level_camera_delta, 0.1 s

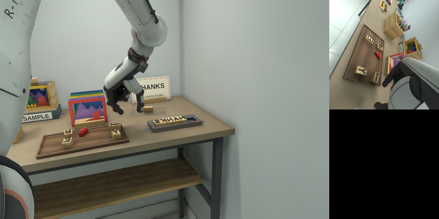R -135 245 771, 16 92 34, -98 12 14, 30, tips 21 31 176, 21 102 178, 9 62 105, -14 57 93, -31 56 84. Camera 1125, -1 31 95, 100 4 0

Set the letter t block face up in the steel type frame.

R466506495500477508500t500500500i500500500m500500500r500500500l500500500
